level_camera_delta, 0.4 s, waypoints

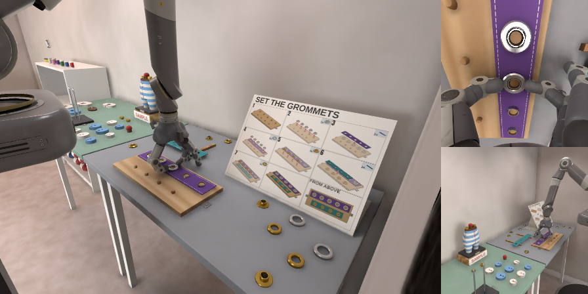R -163 409 723, 0 100 0, 69 0 72, 34, tips 0 -30 158, 30 94 176, 0 27 160, -30 95 176. Camera 435, 1 41 91, 100 -1 0

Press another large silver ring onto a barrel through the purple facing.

R501500501501500500485t500514494i500501500m500478489r500500500
